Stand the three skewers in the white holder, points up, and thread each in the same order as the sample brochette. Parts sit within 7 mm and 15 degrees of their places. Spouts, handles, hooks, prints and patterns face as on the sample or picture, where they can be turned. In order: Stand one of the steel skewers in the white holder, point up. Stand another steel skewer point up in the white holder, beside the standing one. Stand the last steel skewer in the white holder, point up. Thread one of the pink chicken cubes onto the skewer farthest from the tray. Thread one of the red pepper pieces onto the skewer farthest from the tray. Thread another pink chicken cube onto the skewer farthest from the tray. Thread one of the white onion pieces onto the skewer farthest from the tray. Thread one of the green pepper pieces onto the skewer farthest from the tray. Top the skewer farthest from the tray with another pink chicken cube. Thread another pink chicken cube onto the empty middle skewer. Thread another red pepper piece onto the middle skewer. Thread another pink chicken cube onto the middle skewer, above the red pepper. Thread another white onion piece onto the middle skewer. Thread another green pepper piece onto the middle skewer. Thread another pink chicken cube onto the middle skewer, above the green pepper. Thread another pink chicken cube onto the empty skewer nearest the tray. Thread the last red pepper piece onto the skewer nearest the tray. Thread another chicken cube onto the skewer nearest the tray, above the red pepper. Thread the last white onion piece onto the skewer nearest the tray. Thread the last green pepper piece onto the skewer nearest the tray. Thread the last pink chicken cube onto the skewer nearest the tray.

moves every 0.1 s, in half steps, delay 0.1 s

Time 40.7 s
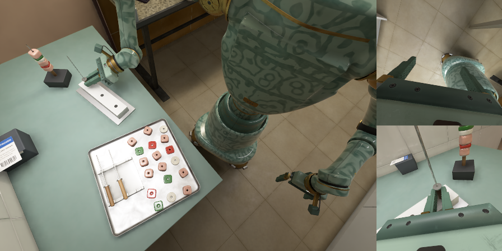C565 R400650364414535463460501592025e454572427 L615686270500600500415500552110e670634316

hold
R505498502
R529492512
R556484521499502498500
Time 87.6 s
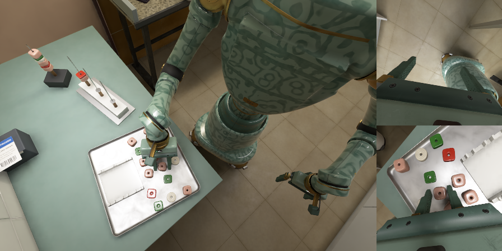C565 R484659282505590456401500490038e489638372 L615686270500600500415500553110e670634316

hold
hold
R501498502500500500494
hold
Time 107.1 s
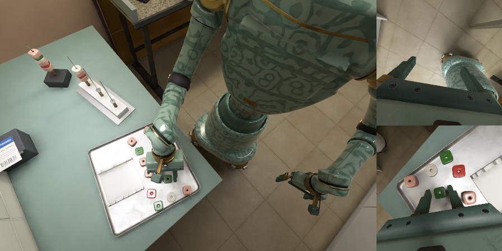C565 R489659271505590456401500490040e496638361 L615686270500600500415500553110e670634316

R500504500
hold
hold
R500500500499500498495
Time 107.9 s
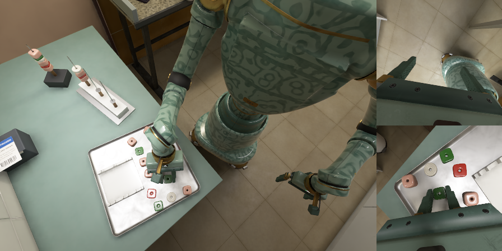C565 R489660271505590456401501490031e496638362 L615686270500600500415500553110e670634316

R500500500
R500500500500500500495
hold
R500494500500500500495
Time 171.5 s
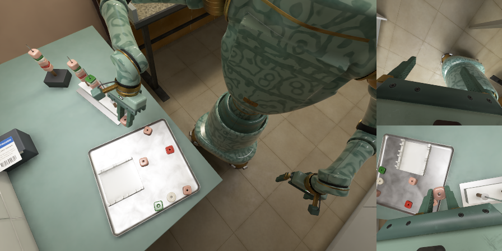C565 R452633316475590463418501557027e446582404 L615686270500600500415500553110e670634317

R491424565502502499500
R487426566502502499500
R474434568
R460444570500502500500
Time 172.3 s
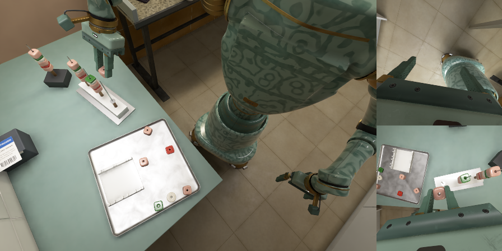C565 R437608345475590465419501559027e459565435 L615686270500600500415500552110e670634317

R472500519
R490500507
hold
hold
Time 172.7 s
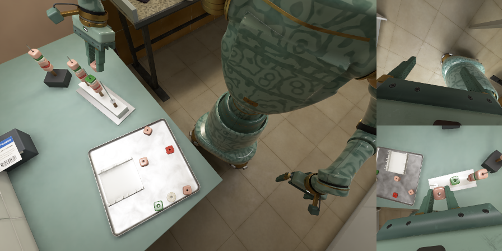C565 R432609348475590465420501560027e461564439 L615686270500600500415500552110e670634317

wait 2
R502498499
R504498498
hold
R500500500
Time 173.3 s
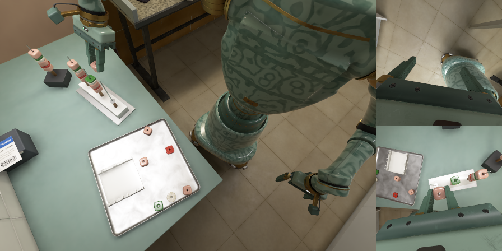C565 R432609348475590465420501560027e461564438 L615686270500600500415500553110e670634317

hold
hold
R478502505501500502492
R455504508
R443504512
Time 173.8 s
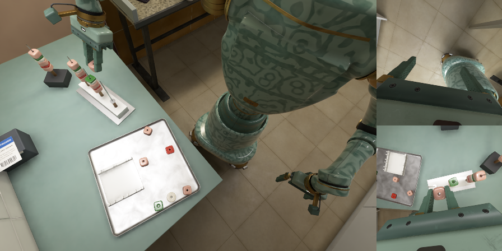C565 R429609349474590465420500560027e461565438 L615686270500600500415500553110e670634317

R443502512
R459504508
R476508506
R490518503
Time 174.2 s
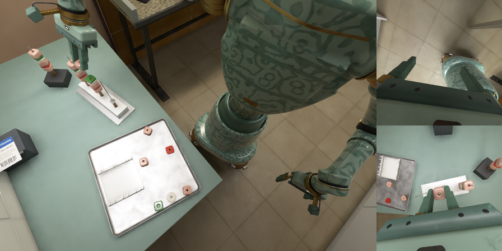C565 R418610350474590465420500560027e460565437 L615686270500600500415500553110e670634317

R498530501
R501546502
R501564502
R499572503
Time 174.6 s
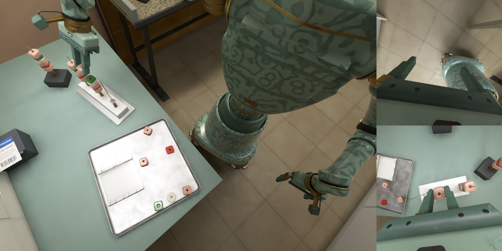C565 R418617351473590464420500560027e460565437 L615686270500600500415500553110e670633317

R498564501
R501544502
hold
hold
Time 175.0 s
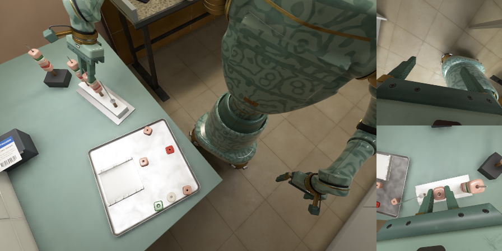C565 R418625351473589464420500560027e460565437 L615686270500600500415500553110e670634317

hold
R500510500
R500502500503500496511
hold
R500500500
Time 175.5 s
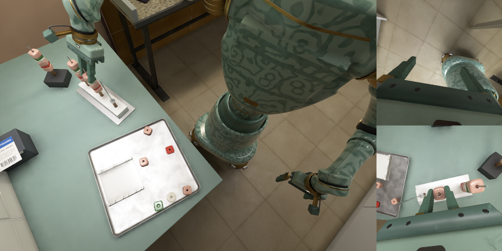C565 R417625351474590465420500560035e460565436 L615686270500600500415500552110e670634317

hold
R505496504
R520492526
R539486545e539484545
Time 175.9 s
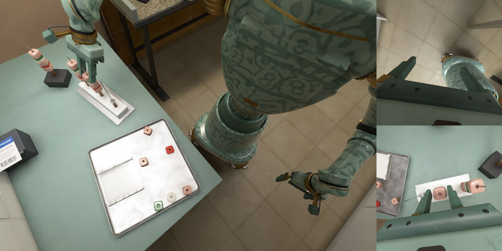C565 R418625351474590465420500560038e461564438 L615686270500600500415500552110e670634317

R563486539500496500500e543488548
R582496518500490500500
R586508484500484500500
R585520451499482498500
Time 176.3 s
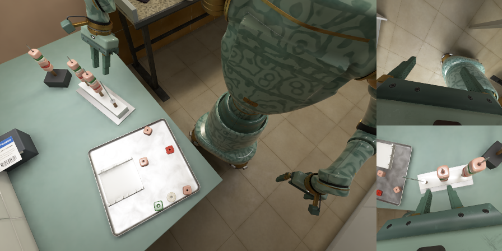C565 R430623358475590464418500557038e468562446 L615686270500600500415500553110e670634317

R583522434499480498500
R579522432500480500500
R577522428500480500500
R572522426500480500500
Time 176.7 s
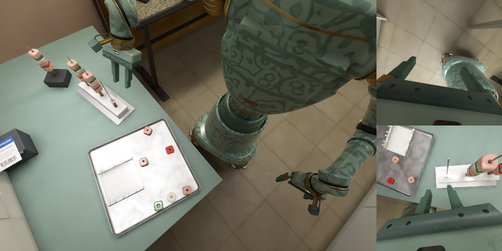C565 R449628345481590461410500544038e461565439 L615686270500600500415500552110e670634317

R568522424500480500500
R565522421499480498500
R562522416499480498500
R558522413500480500500e469544392
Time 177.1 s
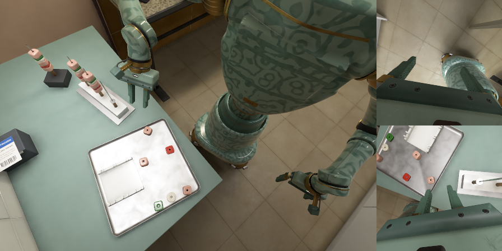C565 R464633329487590458405500530038e451574421 L615686270500600500415500553110e670634317

R558520413500480500500e478538389
R555518415500482500500e488536396
R557520414500480500500e497536395
R557522414498480501500
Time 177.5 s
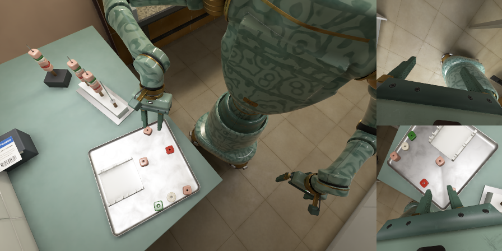C565 R477637309493590457401500516038e446583396 L615686270500600500415500553110e670634317

R555522415497480499500
R555520415499480498500
R556520417500482500500
R555520415498482501500
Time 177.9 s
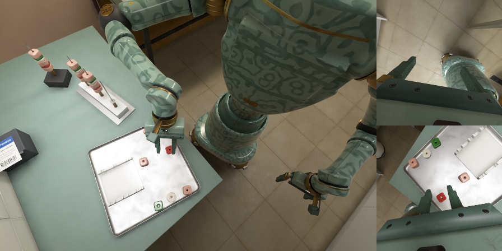C565 R490642290501590457400501500038e449591374 L615686270500600500415500553110e670634317

R554520413498480501500
R553520416499480498500
R546518429497484499500
R537514445497488499500
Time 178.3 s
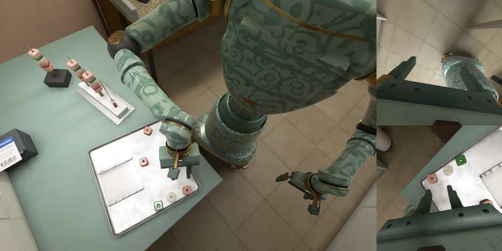C565 R502647271507590458401501485038e458595354 L615686270500600500415500553110e670634317

R518508470
R503500492498498501500
hold
R498500501500500500500
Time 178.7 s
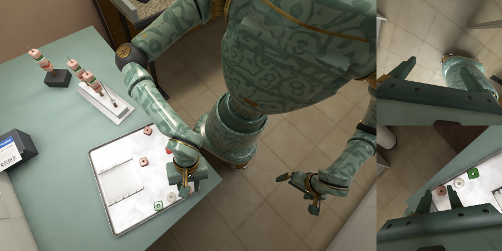C565 R508649263509590457402500479038e463597347 L615686270500600500415500553110e670634317

hold
R498502501
R498520501
R498538501
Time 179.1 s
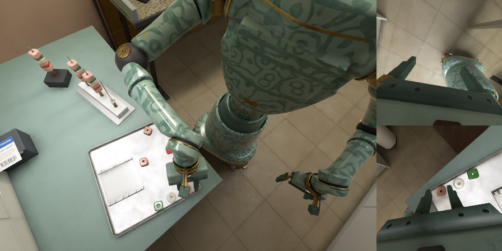C565 R507650263509590457402500479038e463598347 L615686270500600500415500552110e670634317

R499538503
R499528503
R500518500
R500510500
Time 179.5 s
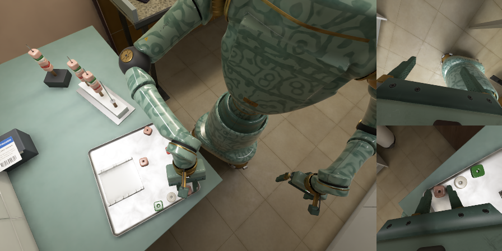C565 R507657263509590457402500479038e464601348 L615686270500600500415500553110e670634317

hold
hold
R500500500500500500494
hold
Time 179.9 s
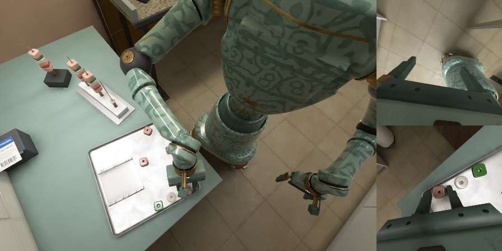C565 R507658263509590457402500480038e464602348 L615686270500600500415500553110e670634317

R501500502500500500494
R501498502
R500498500500500500494
R500498500
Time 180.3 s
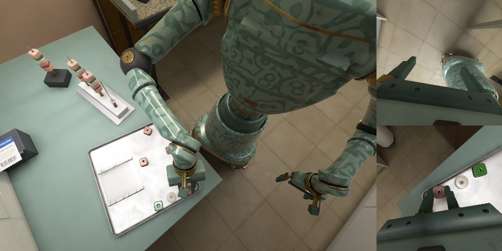C565 R507659263509590457402500479028e464602348 L615686270500600500415500553110e670634317

R500494500500500500494
R501466502
R497436506500502500500
R480428526500508500500
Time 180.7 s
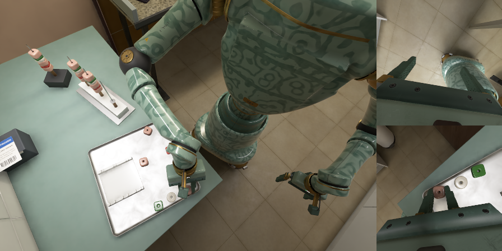C565 R507655263509590457402500479027e464600348 L615686270500600500415500553110e670634317

R461432550500516500500
R447444566500522500500
R441454573502524499500
R439458577502526499500
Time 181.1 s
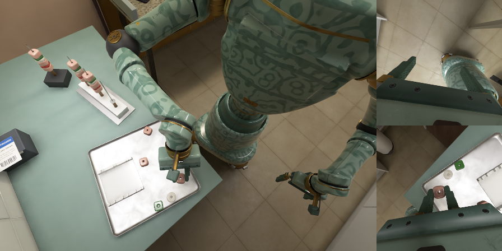C565 R499641273504590456400500490027e455592356 L615686270500600500415500553110e670634317

R435458579502528499500
R435458579500526500500
R438458580501526502500
R440460579503526501500
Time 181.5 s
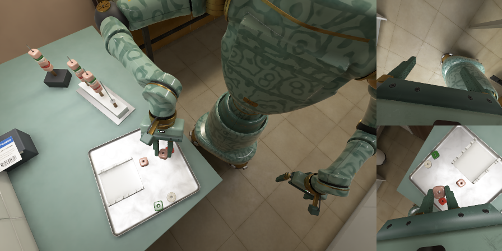C565 R485631290496590456401501510027e447585375 L615686270500600500415500552110e670634317

R435458579502526499500
R435458579502528499500
R438458580500528500500
R438458580501526502500
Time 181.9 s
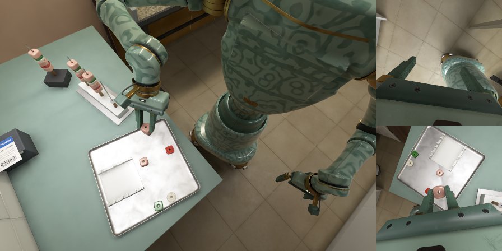C565 R471622307487590458405501530027e445577394 L615686270500600500415500553110e670634317

R436458581503526501500
R436460581502528499500
R438460580500526500500
R444464570500522500500
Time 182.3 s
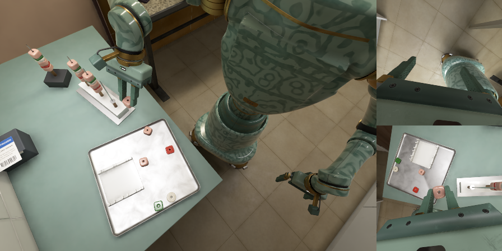C565 R458613324479590461413501549027e448571415 L615686270500600500415500553110e670634317

R458472554502518499500
R475484531503510501500
R491494509501504502500
hold
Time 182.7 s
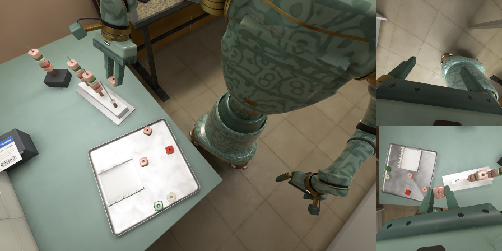C565 R448607336474590465419500559027e453568427 L615686270500600500415500552110e670634317

hold
R479504507500500500492
R456506511
R445504515
